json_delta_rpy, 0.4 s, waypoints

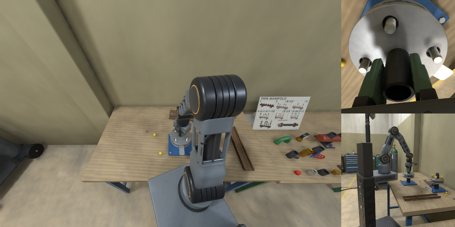R 367 -70 987, 0 0 -100, -91 -41 0, 32. Base. Head -21 48. Camera 15 138 1610, 63 -24 -74, -36 -93 0

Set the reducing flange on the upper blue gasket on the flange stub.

{"arm": {"position": {"x": -0.9, "y": -0.1, "z": 2.4}, "grip": 0.00}}
